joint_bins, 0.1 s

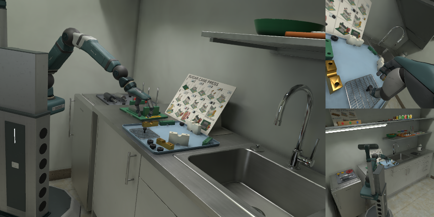R joints 101 32 87 13 0, -57 -683 1005, -4 -20 -98, -19 -96 20, 39, tips 15 20 124, 21 74 125, 4 74 125. Torso joints 571. Base. Camera -1258 -1083 1371, 94 24 -25, 28 -95 12

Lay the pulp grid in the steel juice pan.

128 128 128 128 128 116 128 128 128 128 128 128 128 128 128 128 128 128 128
